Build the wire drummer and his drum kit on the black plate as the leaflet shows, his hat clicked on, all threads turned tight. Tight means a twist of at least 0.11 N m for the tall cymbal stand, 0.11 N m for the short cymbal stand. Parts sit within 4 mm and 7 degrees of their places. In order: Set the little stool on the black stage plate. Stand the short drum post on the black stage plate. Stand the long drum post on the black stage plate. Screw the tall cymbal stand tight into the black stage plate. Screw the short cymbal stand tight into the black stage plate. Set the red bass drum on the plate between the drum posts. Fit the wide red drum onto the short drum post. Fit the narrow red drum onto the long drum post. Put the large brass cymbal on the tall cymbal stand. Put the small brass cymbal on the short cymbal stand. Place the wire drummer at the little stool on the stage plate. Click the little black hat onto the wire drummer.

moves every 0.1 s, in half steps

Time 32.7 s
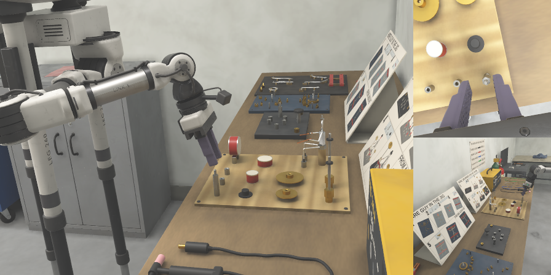C519 R498605508529595493474501403030e397561484

hold
R500502500
hold
hold
R502518500
R502536500
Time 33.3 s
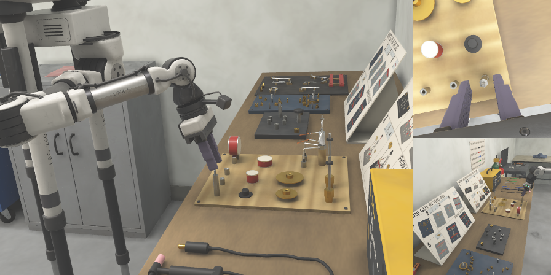C519 R498607508529595493474501403030e396563484

R502552500
R500552500
R500544500
R500530500
hold
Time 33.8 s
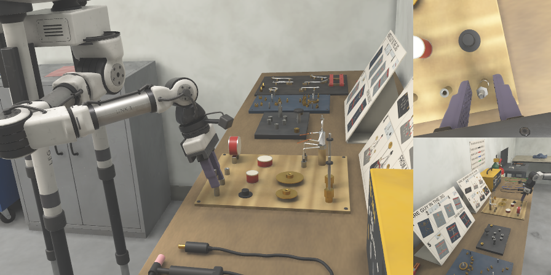C519 R498618508529595493474501403030e396569485

hold
R500500500
R500500500500500500470
hold
hold
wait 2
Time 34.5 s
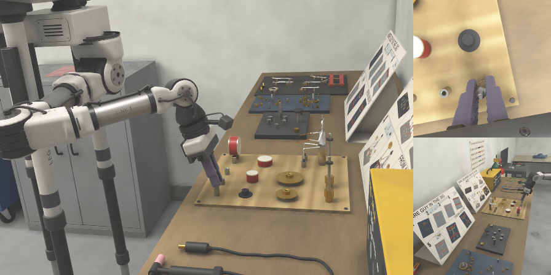C519 R498618508529595493474501403011e395569485

hold
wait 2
R500484500
R500466502
R505444512e516464492
R512432528e530456489
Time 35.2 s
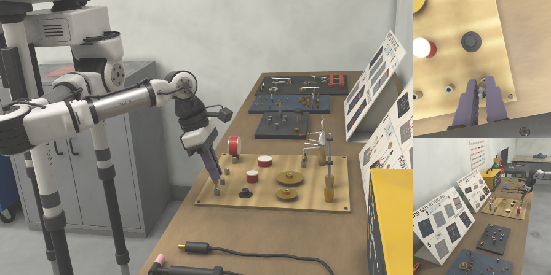C519 R498612509529595493474501403011e396566484

R528436554e558454481
R539450578
R546476596
R549486601
R549496603
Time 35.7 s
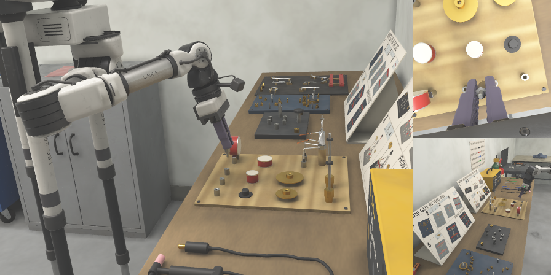C519 R508601528529595493474501403011e418557480

R549498603e630474505
R549500601e629474513
R551500601e632478524
R551498601e632484535
R549498603e629482546
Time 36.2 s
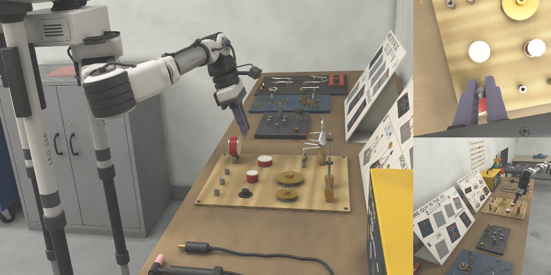C519 R520601553529595493474501403011e452551484

R549500603
R549500603
R549500603
R547498602
R547498602e593486581
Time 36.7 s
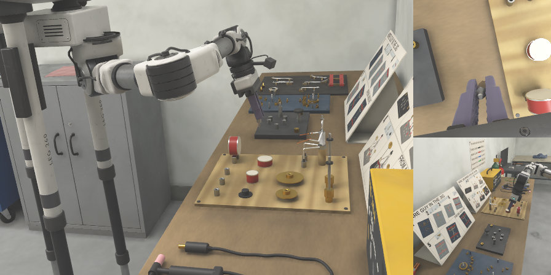C519 R533601579529596493474501403011e481549500

R549500601
R549502601499498498500
R547508602
R546520598
R540532586e552514583
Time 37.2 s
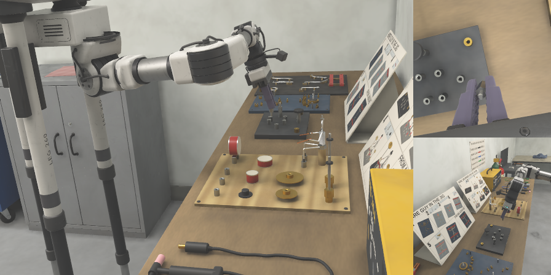C519 R545603604529595492474500403011e501548523

R529542559e533516558
R515542531e516520527
R506530510e505518505
Re501506502
hold
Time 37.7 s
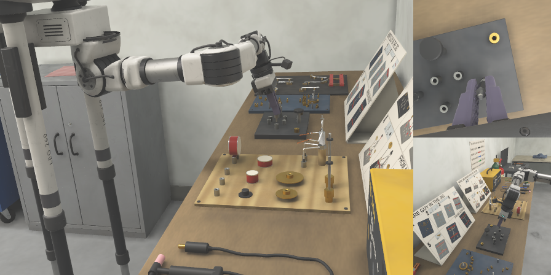C519 R549611612530595493475500403011e506552531

hold
hold
R499502498
R498506500500502502500
R498510500
R500510502
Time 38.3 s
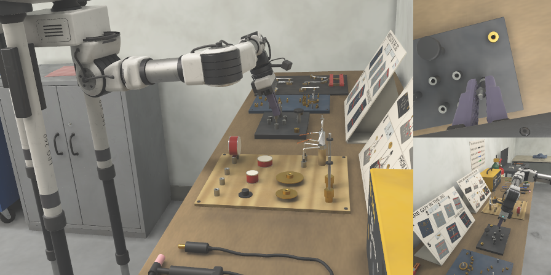C519 R549612612529595492474500403011e506552531

R500510500
R500510500
R500510500
R500510500
R500510500
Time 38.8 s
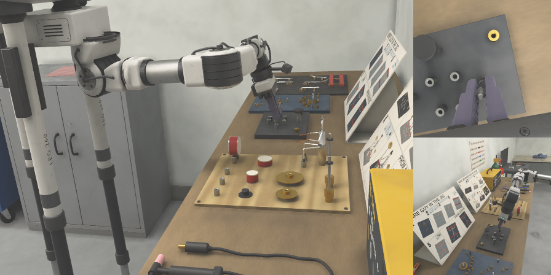C519 R549614612529595492474500403011e506553531

R500510500
R498510500
hold
hold
hold
R500500500500500500515
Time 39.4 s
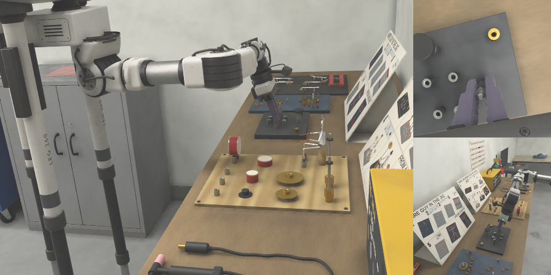C519 R549616612529595492474500403011e506554531

hold
hold
hold
hold
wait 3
R500476500
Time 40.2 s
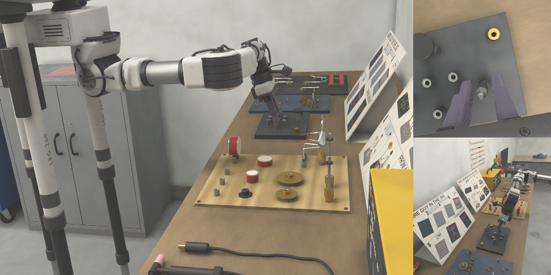C519 R549616612529595492474500403026e506554531

R500452498502500500508
R499430494501500502500e495462497
R502424484e490460489
R508430452501500504500e478466466
R512444418502502507500e463482439
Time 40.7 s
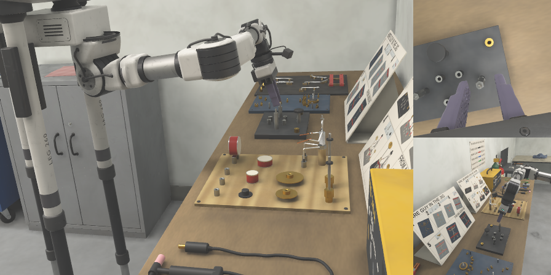C519 R549601608528596493474500403034e504547527

R516460395504502509500e453492424
R515472390504502509500e450498428
R517480389504502509500e449502432
R517482389502502509500e451502440
R518482387502502509500e450500444
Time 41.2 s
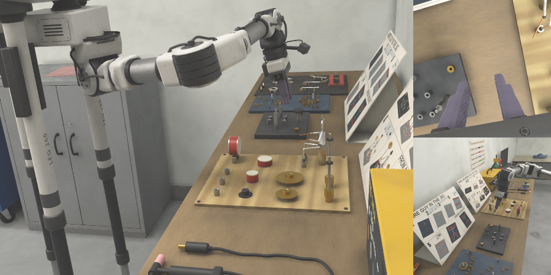C519 R553593581520598496472502404034e491546510

R516484386502502509500e452502451
R518484387502504509500e453502455
R517484389502504509500e458502463
R517484389502502509500e464498471
R515482388502502509500
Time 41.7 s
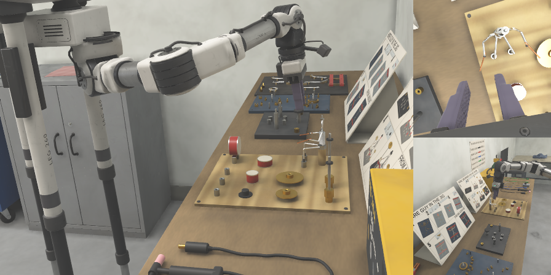C519 R557589553513599497470501405034e480546499

R516482386502502507500
R517484389502502507500
R517484389502502509500e482492489
R517484389502502509500e491486496
R517488389502502509500e494492499
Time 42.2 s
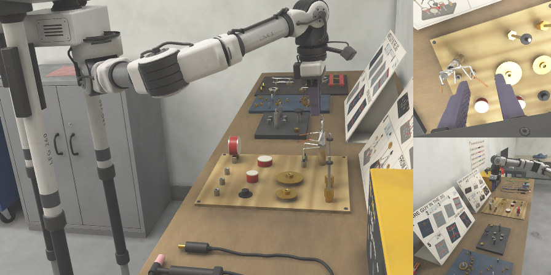C519 R561584524506600500468501405034e475546496

R515498397502502507500e502500500
R510516424501502506500e504508501
R507530454501502504500e502510500
R503526480e502508500
Re500502500
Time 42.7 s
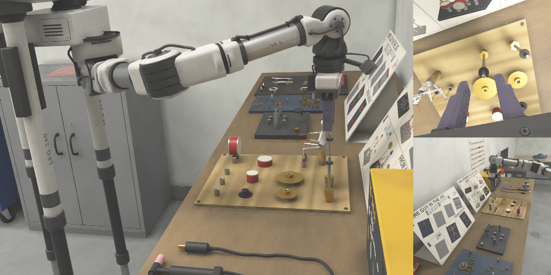C519 R564588507501600502467502406034e476547496

hold
hold
hold
R502524499498500500500
R505546497496502499500
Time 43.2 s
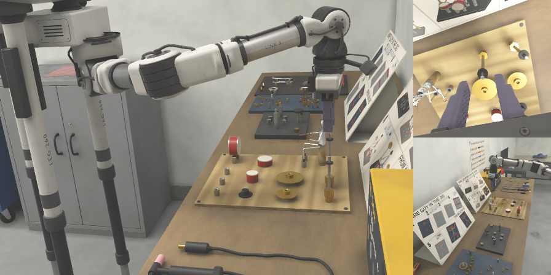C519 R564589507501600501467501406034e475548496

R505552497
R502538499
R500520500
hold
hold
R500500500500500502466
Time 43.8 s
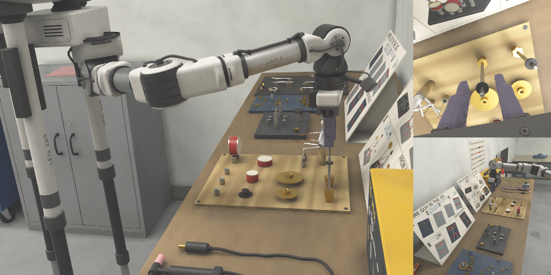C519 R564597507501600500466500406034e475552495

hold
hold
hold
hold
hold
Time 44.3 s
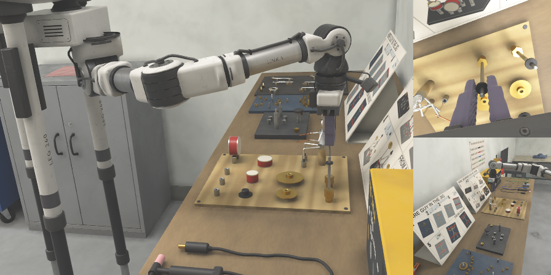C519 R564597507500600499466500406015e476552496

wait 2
R500480500500498500500
R500458500
R500426500500494498500e502458507
R500404502500490500500e505444514
R500386510500488500500
